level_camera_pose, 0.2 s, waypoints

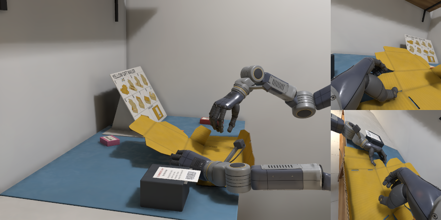R 220 330 1225, -12 99 -9, -81 -15 -56, 30, tips 15 24 125, 21 69 125, 4 69 125, -13 70 122, -27 72 109. L 78 412 1074, -14 51 85, 87 47 -14, 56, tips 26 -13 123, 21 -85 125, 4 -85 125, -12 -85 122, -28 -87 109. Base. Camera 1253, 0 21 98, 100 -1 0
R555583556488599491419485444030t500500500i500500500m500500500r500500500l500500500 L520603518486551585587547486056t500500500i500500500m500500500r500500500l500500500 B500500500

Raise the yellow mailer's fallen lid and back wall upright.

R549591556489599492421486441030m500501500 L519607518485553583586549485063t468507497l500499500
